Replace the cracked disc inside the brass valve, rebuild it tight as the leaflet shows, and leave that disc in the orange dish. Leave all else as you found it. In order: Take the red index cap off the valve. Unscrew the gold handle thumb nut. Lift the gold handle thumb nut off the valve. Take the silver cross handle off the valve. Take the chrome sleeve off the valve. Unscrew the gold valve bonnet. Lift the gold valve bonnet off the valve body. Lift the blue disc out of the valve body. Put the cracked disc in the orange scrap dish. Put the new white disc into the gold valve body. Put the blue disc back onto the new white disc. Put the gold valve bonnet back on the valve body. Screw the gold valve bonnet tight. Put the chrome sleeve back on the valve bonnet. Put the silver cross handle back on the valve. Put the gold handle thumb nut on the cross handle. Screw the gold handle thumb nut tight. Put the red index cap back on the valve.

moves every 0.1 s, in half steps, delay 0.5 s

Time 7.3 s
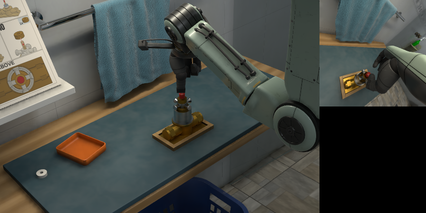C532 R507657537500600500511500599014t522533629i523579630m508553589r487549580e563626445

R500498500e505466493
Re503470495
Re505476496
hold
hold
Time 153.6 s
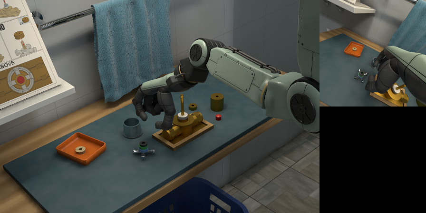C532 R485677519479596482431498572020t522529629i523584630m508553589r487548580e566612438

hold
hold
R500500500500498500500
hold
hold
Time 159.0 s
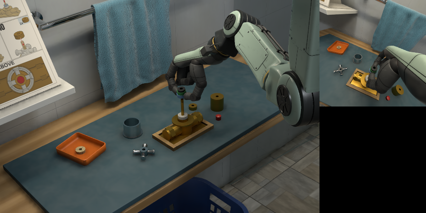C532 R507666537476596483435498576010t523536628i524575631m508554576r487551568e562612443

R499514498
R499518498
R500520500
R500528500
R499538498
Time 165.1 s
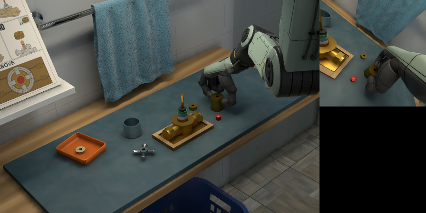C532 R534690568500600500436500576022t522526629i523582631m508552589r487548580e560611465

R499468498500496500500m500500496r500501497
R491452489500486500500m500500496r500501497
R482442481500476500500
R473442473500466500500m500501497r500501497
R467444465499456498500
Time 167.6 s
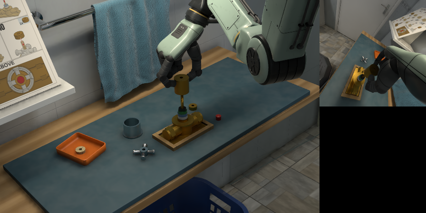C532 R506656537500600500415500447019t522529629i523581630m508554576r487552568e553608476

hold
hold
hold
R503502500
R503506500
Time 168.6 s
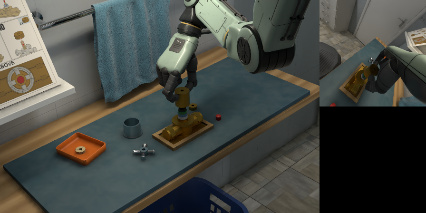C532 R506665537500600500435500424019t522529629i523581630m508554576r487552568e549605482

R500506500
R500504500
hold
hold
hold
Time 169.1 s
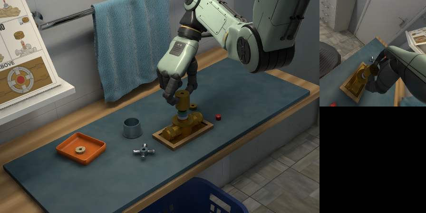C532 R506668537500600500435500424019t522529629i523582630m508554576r487552568e549605483

R502508499t501514495i502486495
R502518499
R500524500i502485494
R500526500
R500524500
R502524499502504499500
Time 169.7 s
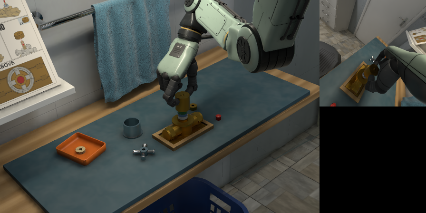C532 R506669537500600500435500424019t522529629i523582630m508554576r487552568e549605483

R502526499500520500500
R500522500500540500500
R503518500499558498500
R501504502500570500500
R502498499503576500500
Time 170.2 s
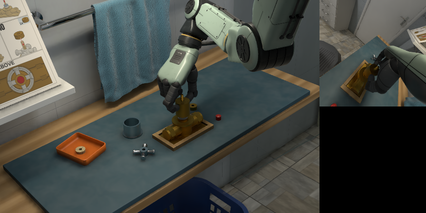C532 R506674537500600500435500424019t522530628i523582630m508554576r487552568e549605484

R503496500503578500500
R503496500501578502500
R503498500501576502500
R502496499501572502500
R502496499503568500500
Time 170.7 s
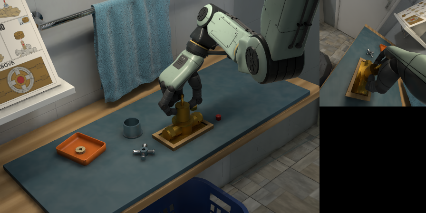C532 R506678538501600499410500457019t522530629i523582631m508554576r487552568e554609474

R502496499503564500500
R502496499501558502500
R500496500501554502500
R500496500503550500500
R500496500503546500500
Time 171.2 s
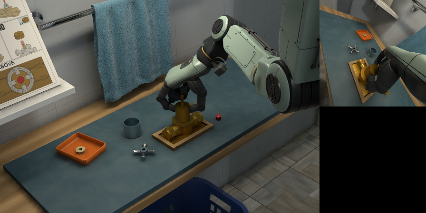C532 R507678538501600499404501528019t522530629i523582631m508554576r487552568e560612452

R500496500500544500500
R499496498500544500500
R499496498503544500500
R499496498503542500500
R500496500500542500500
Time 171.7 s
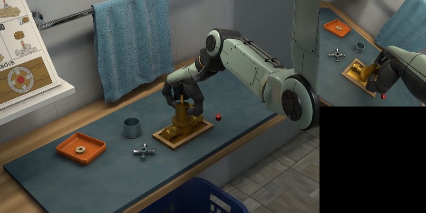C532 R508678537500600499432500574019t522530629i523582631m508554576r487552568e564612440

R500496500500546500500
R499496498500548500500
R499496498500550500500
R499496498500554500500
R499498498499560498500
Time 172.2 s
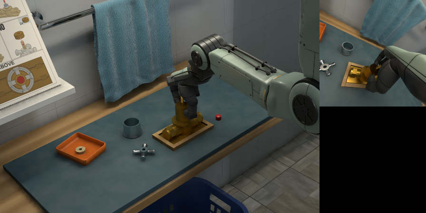C532 R508678537500600500469500595019t521530629i523582631m508554576r487552568e567611437

R499498498499564498500
R498498497499570498500
R496498498499576498500
R496498498499578498500
R496496498499576498500
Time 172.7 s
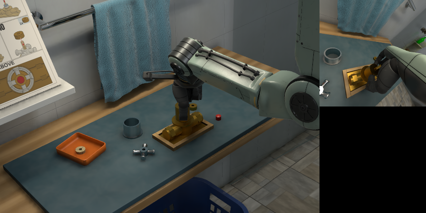C532 R508678536499600500516500599019t521530629i523581631m508554576r487552568e566612442

R496496498497576500500
R496498498497566500500t502508497i502490496
R497498500497542500500t500501500i500498500
R499498498497518500500t500499500i500501500
R499498498497500500500t500499500
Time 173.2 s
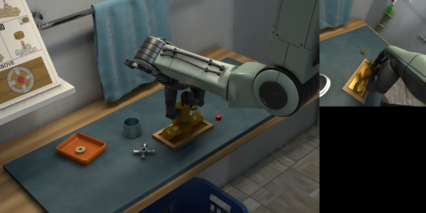C532 R508678536499600501575500566019t521530629i523582631m508554576r487552568e552611455

R500498500497484500500t500499499i500500499
R503500500499468498500t500498499i500500499
R503500500500454500500t500495500i500503499
R502500499500440500500t500492502i499507499m500499505r500498505
R503500500500428500500t500494502i499507499m500498509r500499506
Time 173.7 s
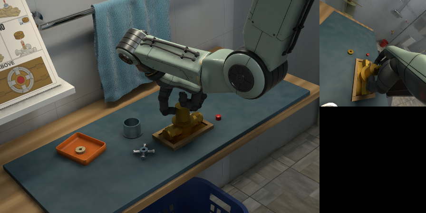C532 R507678536499600501597500524020t521529629i522583632m508554576r487552568e541609466

R503500500501426502500t501499500i500503500m500498509r500499506
R501500502501426502500m500500507r500499506
R501502502501426502500t501502499i500499500m500501505r500498505
R501502502501430502500t500501499i500499500r500498504
R501500502501438502500
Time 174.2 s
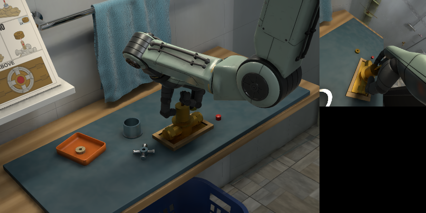C532 R507677536500600500583500556028t521523629i522588631m508554577r487551569e548611459

R501500502501442502500
R501500502501446502500
R501500502501452502500
R501500502501454502500
R500502500501456502500
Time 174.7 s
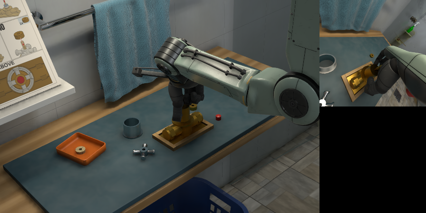C532 R507678536500600499527501596030t522523629i522591630m508553589r487549578e563612445

R498500501501456502500
R498498501500456500500
R500500503500456500500
R500500503498456501500
R500500500498454501500
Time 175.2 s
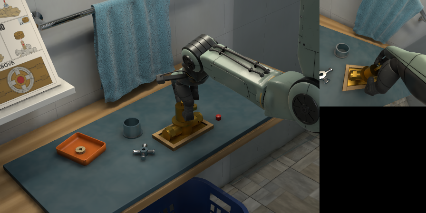C532 R508678537501600499476501597030t522523629i522590630m508553589r487548579e567612438

R500500500500454500500
R498500501500450500500
R498500501500446500500
R498500501500442500500
R500502500497436500500
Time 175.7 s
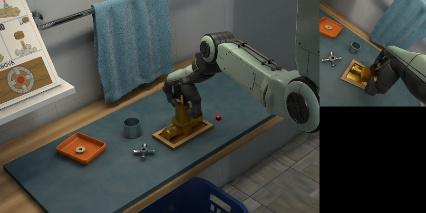C532 R507677537500600500438500579030t522523629i522590630m508553589r487548579e565612439

R498500501497428500500
R497500500499426498500
R497500500499424498500
R499500498497424500500
R499500498499426498500
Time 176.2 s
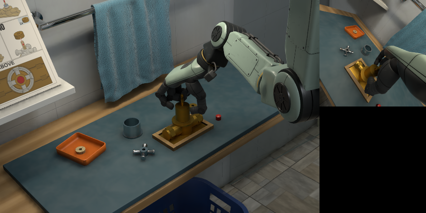C532 R507677537500600501408500539030t522523629i522590630m508553589r487548579e561612448

R499500498498426497500
R499500498498424497500t500501500i500498500
R498500497499424498500t501504500i501495500
R499500496499428498500
R500498497498446497500t500504500i500495500
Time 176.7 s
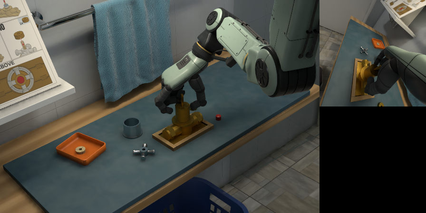C532 R506677537499600501405500469030t522523629i522590630m508553589r487548579e555610469

R499498498499468496500t500504500i500495500
R499500498500484497500t500499500i500495500
Rt500501499i500498499
Rt500507498i501494497m500499497r500501498
R501500502t501513496i502489495m500500496r500500496
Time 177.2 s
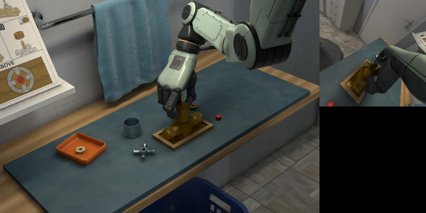C532 R506678537499600501448500415025t522526629i523586630m508553589r487548579e547603486

Rt501514496i502488495m500500496
Rt501515496i502486495m500500496r500500497
R500498500500510500500m500500496r500500497
R500500500500530500500m500500496r500500497
R500500500500550500500m500500496r500501497
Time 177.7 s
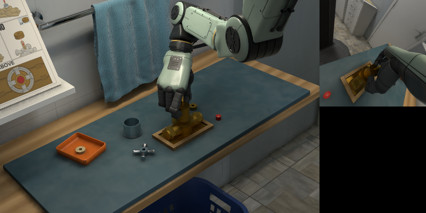C532 R506678536500600500462500407021t522527628i523581630m508553589r487548579e544602489

R501500502500566500500m500500496r500501497
R501500502501574502500
R501500502501576502500m500501497r500501497
R503502500500576500500
R503502500502578499500
